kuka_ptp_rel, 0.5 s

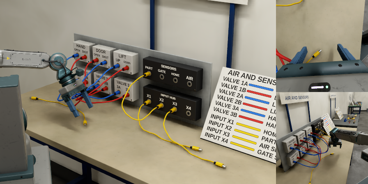R joints -30 72 -90 119 51 60 51, 374 -283 85, -32 -39 -86, -76 65 -1, 92. Torso joints 475. Base. Camera -1398 -139 847, 91 -19 -36, -21 -98 -1

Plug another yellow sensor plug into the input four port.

PTP_REL {A1 1.94, A2 4.33, A3 1.65, A4 -4.71, A5 0.46, A6 6.89, A7 11.99}
